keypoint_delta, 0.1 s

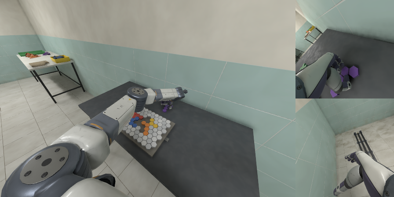R 596 262 -139, 52 64 57, 48 33 -81, 96, tips 15 -12 123, 21 106 124, 4 106 125, -13 107 122, -28 104 102. L 162 550 651, 1 100 0, 53 0 -85, 14, tips 18 -25 107, 17 -66 108, 7 -43 66, -10 -40 59, -21 -40 54. Base. Head 37 35. Camera 551, 0 58 81, 100 0 0

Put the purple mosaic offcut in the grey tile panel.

R500500500 L500494500492500512507500488t501491496i502511495m500500498r500499498l500499499 B500500500
